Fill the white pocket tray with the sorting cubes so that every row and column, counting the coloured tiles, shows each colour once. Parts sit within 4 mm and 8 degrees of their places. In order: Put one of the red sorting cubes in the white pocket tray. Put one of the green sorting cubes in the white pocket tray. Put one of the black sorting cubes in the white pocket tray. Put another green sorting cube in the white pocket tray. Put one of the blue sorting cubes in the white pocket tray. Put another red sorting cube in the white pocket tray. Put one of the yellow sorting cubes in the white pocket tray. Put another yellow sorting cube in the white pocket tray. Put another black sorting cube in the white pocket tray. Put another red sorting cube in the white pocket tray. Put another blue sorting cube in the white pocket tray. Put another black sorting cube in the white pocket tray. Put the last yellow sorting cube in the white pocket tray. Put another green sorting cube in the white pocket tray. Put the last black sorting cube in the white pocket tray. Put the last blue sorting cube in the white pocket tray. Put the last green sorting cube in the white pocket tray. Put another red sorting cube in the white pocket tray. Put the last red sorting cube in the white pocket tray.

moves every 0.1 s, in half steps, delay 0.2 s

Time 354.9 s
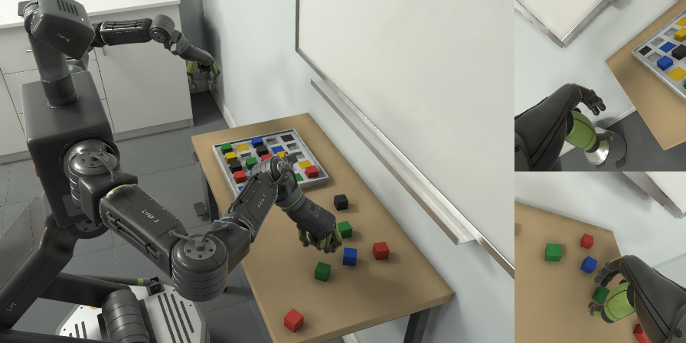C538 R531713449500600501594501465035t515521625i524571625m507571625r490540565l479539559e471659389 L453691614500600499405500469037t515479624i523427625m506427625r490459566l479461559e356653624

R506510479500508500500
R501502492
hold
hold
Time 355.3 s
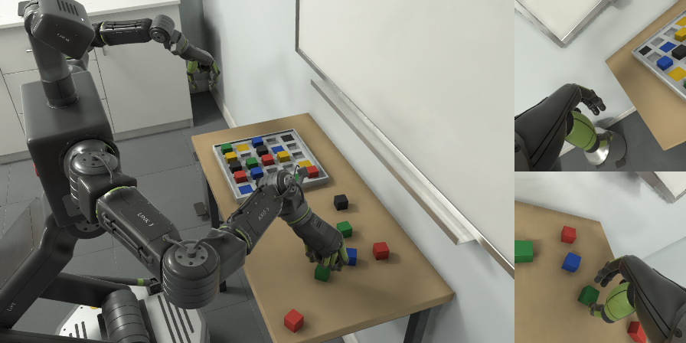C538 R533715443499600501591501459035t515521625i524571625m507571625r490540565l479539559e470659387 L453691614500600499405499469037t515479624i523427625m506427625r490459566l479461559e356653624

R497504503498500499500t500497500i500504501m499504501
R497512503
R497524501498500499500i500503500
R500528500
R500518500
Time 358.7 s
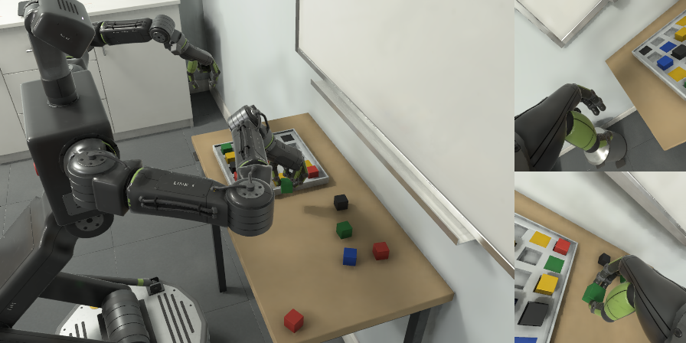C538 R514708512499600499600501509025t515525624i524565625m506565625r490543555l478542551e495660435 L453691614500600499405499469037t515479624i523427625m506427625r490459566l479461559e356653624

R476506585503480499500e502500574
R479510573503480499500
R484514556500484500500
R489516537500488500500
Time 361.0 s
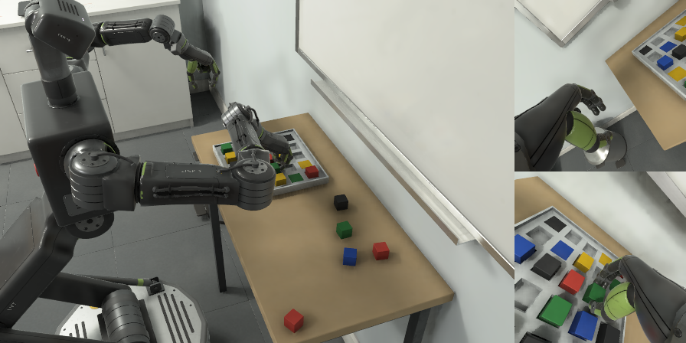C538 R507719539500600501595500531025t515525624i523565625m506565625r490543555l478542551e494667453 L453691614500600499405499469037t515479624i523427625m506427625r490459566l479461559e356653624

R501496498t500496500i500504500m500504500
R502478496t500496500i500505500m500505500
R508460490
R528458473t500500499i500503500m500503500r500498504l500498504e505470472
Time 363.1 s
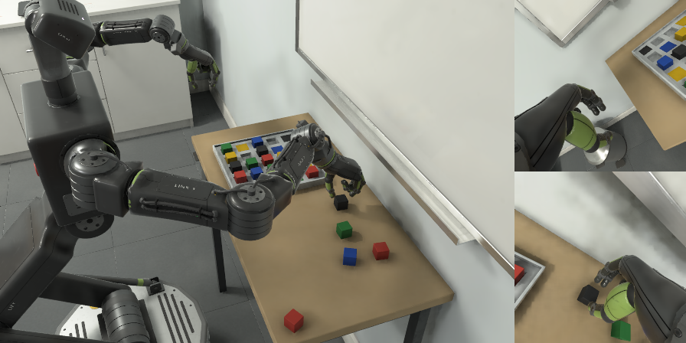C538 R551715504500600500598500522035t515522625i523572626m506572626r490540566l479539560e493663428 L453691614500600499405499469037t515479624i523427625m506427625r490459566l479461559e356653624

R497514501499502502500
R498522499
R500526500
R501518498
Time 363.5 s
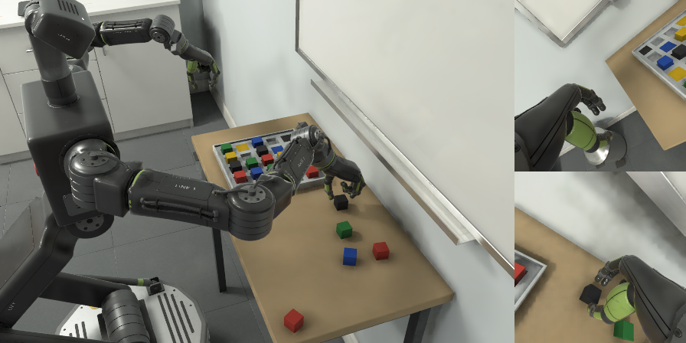C538 R551718504499600499598501521041t515519625i524575626m506575626r490540566l479539560e493664429 L453691614500600499405499469037t515479624i523427625m506427625r490459566l479461559e356653624

hold
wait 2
R499498497t500507500i500493500m500493500
R499500497i500489500m500489500
Ri500494500m500494500
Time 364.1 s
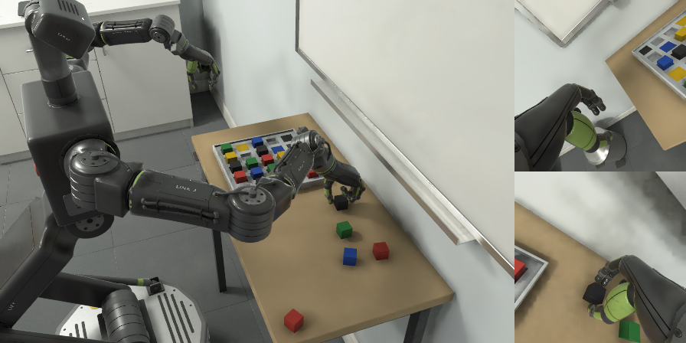C538 R551721504499600499598501521041t515519625i524575626m506574626r490540566l479539560e493665429 L453691614500600499405499469037t515479624i523427625m506427625r490459566l479461559e356653624

Rt500505500i500494500m500495500
Rt501506499i500497499m500497499
Rt501514496i499493498m500493497r500500498l500501498
Rt502522493i499490496m500490495r500500497l501500497
R498496499t502520494m500491496l501500497
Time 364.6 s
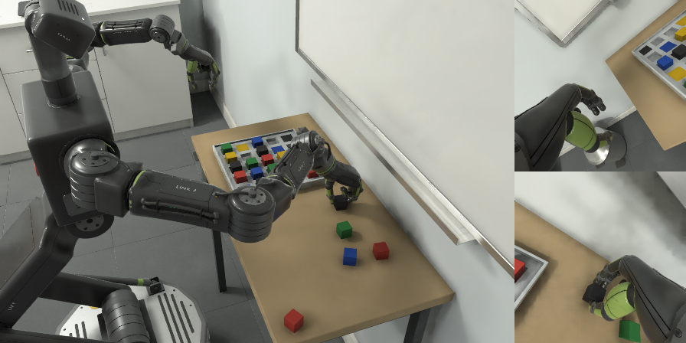C538 R551721504499600499598501521027t515525625i524566626m506566626r490540566l479539560e493665429 L453691614500600499405499469037t515479624i523427625m506427625r490459566l479461559e356653624

R495480502t502521494i499490497m500490496r500500497l501501497
R489460511r500500497l501500498e503478503
R477450525500498500500m499490496r500500497l500500498e504474510
R464448541500496500500r500500497l500500498e505478519
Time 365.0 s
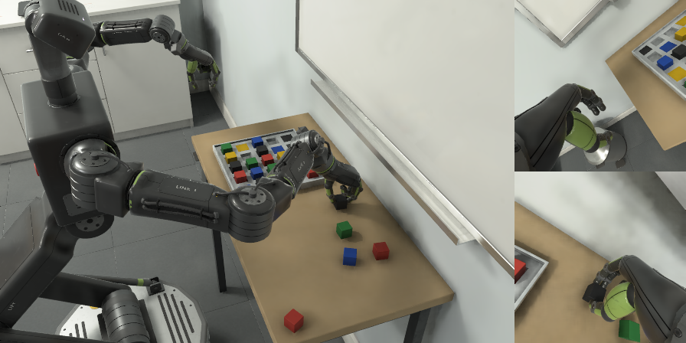C538 R550719504499600500598501521025t515526624i524566625m507566625r490540562l479540556e493663429 L453691614500600499405499469037t515479624i523427625m506427625r490459566l479461559e356653624

R451456556502494501500e508482533
R443468565500494500500r500501497l500501498e508484540
R439482570500496500500
R438490572500496500500
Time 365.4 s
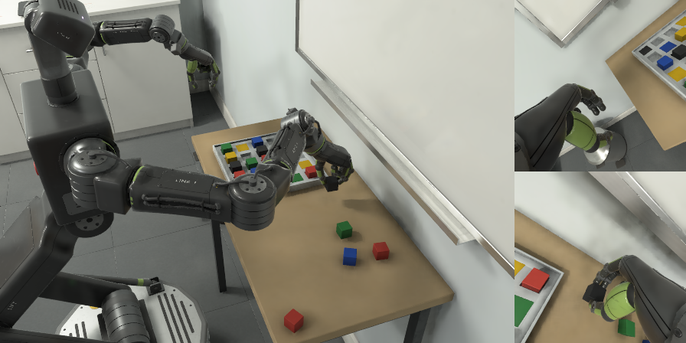C538 R542709514499600500597501524025t515526624i524566625m506566625r491540559l479540553e495659435 L453691614500600499405500469037t515479624i523427625m506427625r490459566l479461559e356652624

R437498574500494500500r499501499l500501499
R438504572500494500500
R443506565502494501500e499500556
R451510556502494501500r500501499l500501499
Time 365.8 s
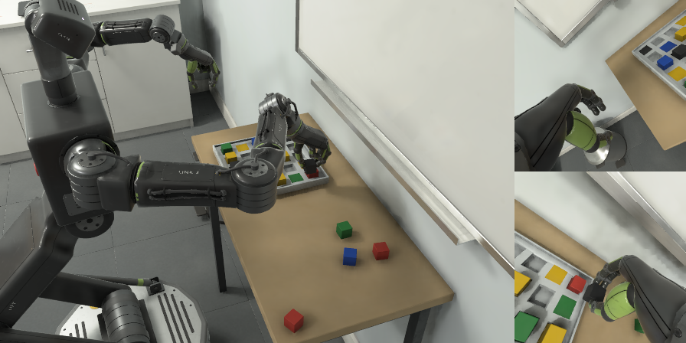C538 R528708531499600499596501528025t515526624i524566625m506566625r490541557l479541552e495660448 L453691614500600499405499469037t515479624i523427625m506427625r490459566l479461559e356653624

R464514541
R474518526500498500500
R487512510
R497502501
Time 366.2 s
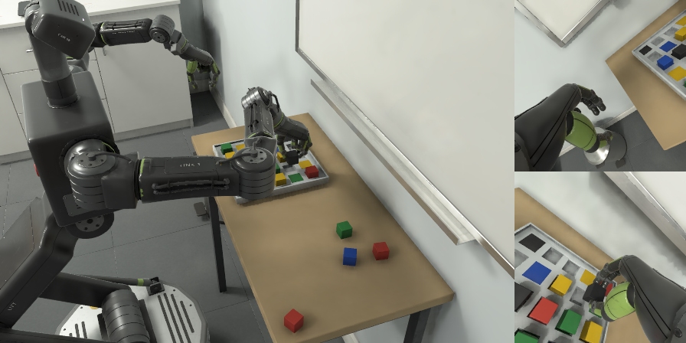C538 R519711542499600500595501531025t515526624i524566625m506566625r490542556l478542551e495661456 L453691614500600499405499469037t515479624i523427625m506427625r490459566l479461559e356653624

hold
hold
R501506498500498500500
R503514499
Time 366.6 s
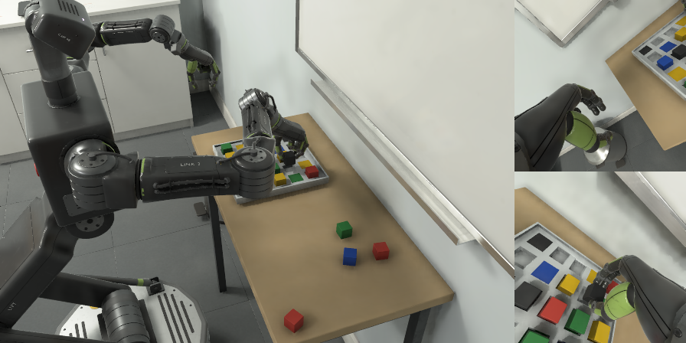C538 R518712543499600500595501531025t515526624i524566625m506566625r490542556l478542551e495661457 L453691614500600499405499469037t515479624i523427625m506427625r490459566l479461559e356653624

R503520499
R500520500
R498520499
R499518497499498497500
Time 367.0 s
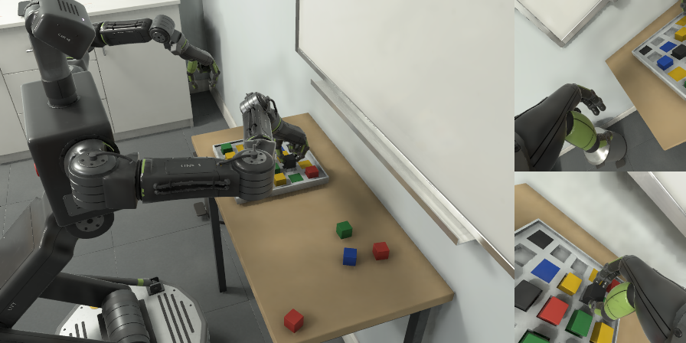C538 R519716543499600500595501532025t515526624i524566625m506566625r490542556l478542551e494664457 L453691614500600499405499469037t515479624i523427625m506427625r490459566l479461559e356653624

R499512497
R499510497500500500500
hold
hold
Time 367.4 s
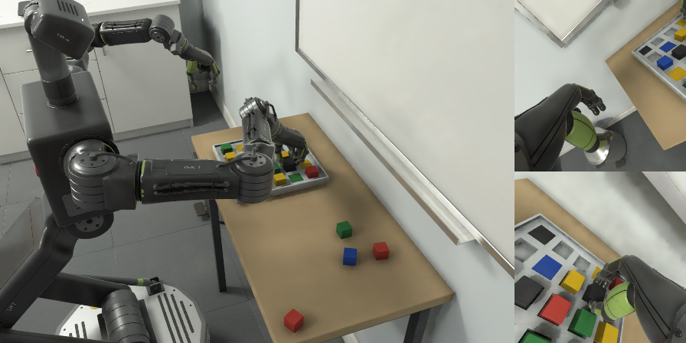C538 R519719543500600499595500533025t515526624i524566625m506566625r490542556l478542551e494665457 L453691614500600499405500468037t515479624i523427625m506427625r490459566l479461559e356653624

hold
hold
R499496497
R499494497
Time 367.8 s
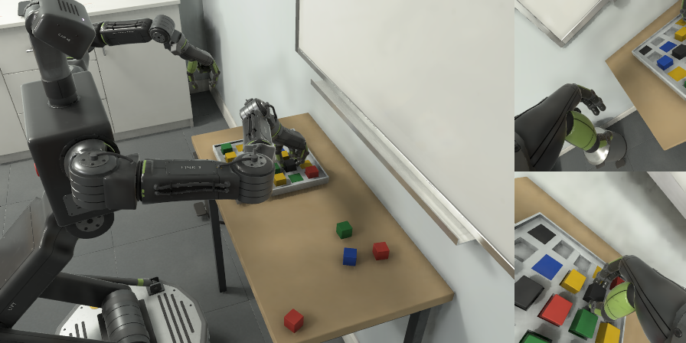C538 R519719543500600499595500532025t515526624i524566625m506566625r490542556l478542551e494665457 L453691614500600499405499469037t515479624i523427625m506427625r490459566l479461559e356653624

hold
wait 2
R499500497t501511498i499495499m500495499
Rt500501500i500499500m500499500
R499500497t500498500i500502500m500502500
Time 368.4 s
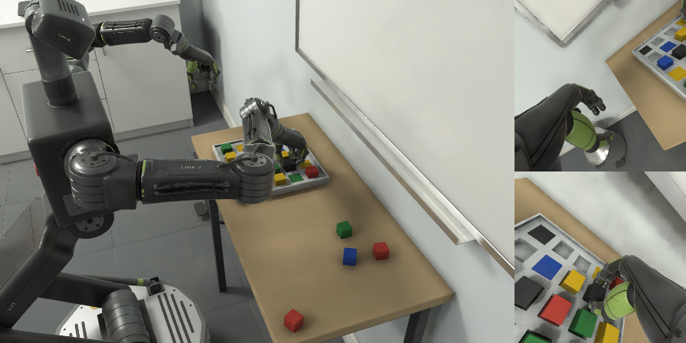C538 R519719543500600499595500533025t515526624i524566625m506566625r490542556l478542551e494665457 L453691614500600499405499469037t515479624i523427625m506427625r490459566l479461559e356653624

R502496496t500496500i500504500m500504500
R503482486i500504500m500504500
R508466471500502500500i500504500m500504500
R515464448500506500500r500498503l500500503e506478459
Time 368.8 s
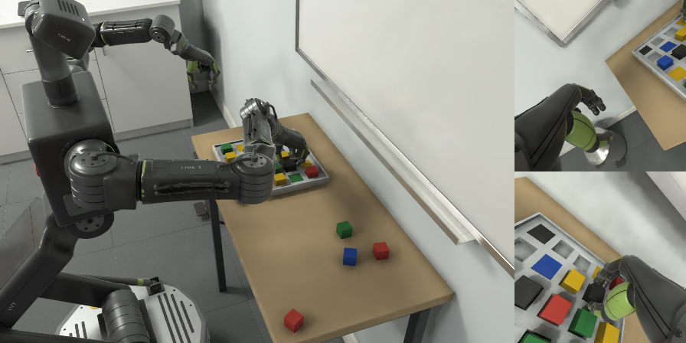C538 R519718542500600499595500533033t515522625i524569625m506569626r490542556l478542551e494665456 L453691614500600499405499469037t515479624i523427625m506427625r490459566l479461559e356653624

R523468427500510500500r500498506l500499504e505476439
R529476413500514500500r500499505l501497506
R531488403499516502500t500501500r500500503l500498503
R533494399502516501500r500500502
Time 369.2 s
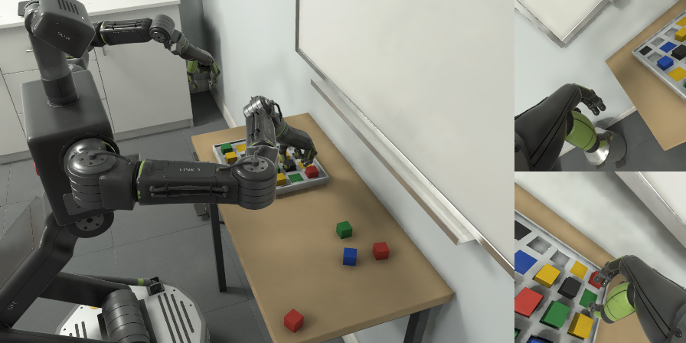C538 R524711528500600499597500526036t515521625i524572625m506572626r490540561l478541555e495661444 L453691614500600499405500469037t515479624i523427625m506427625r490459566l479461559e356653624

R533498399500516500500r500500502l500500502
R533498399500516500500r500500502e484492422
R533498399500516500500r500500502
R533498399500516500500r500500502l501500501
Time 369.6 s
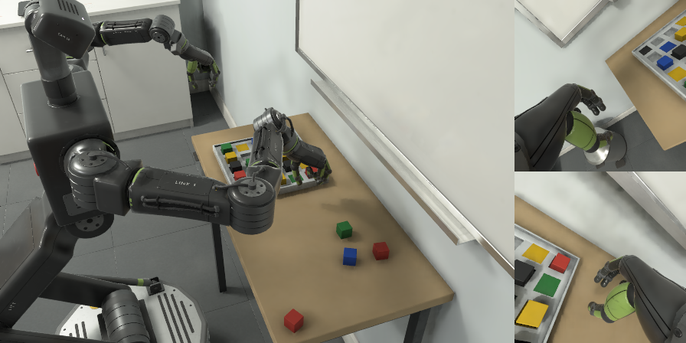C538 R532711506500600500599500514035t515522625i524572625m506572626r490540563l478540558e493660426 L453691614500600499405500469037t515479624i523427625m506427625r490459566l479461559e356653624

R533500399500516500500r500500502
R535498400500516500500
R535498400500516500500l500499501e470494440
R533500399500516500500e472490447
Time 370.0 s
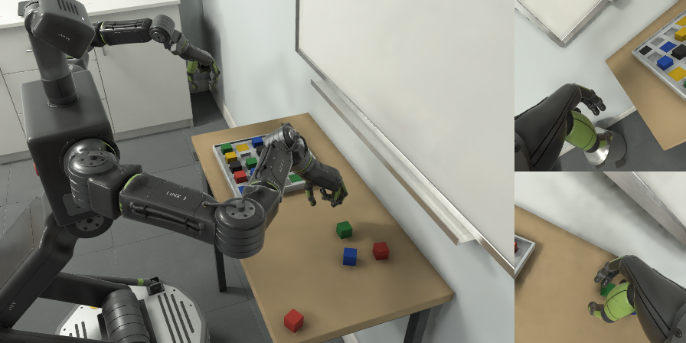C538 R539711485500600500600500502035t515522625i524572625m506572626r490540566l479540559e487660411 L453691614500600499405499469037t515479624i523427625m506427625r490459566l479461559e356652624

R532502401500516500500e469492449
R529504408500516500500
R525506422500516500500
R518514440500514500500
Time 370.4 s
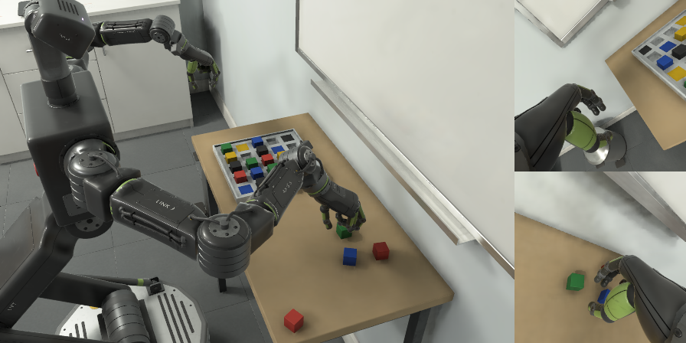C538 R547712464500600500599500490035t515522625i524572625m506572626r490540566l479539560e481659400 L453690614500600499405500469037t515479624i523427625m506427625r490459566l479461559e356652624

R512516460500510500500
R506510479
R500502494
hold
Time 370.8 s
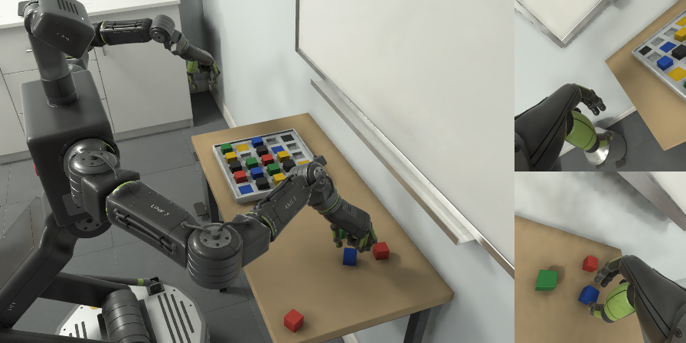C538 R550715454499600500598501482035t515522625i524572625m506572626r490540566l479539560e479660397 L453691614500600499405499469037t515479624i523427625m506427625r490459566l479461559e356652624

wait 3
R499498502
R498500504
hold
R498498499
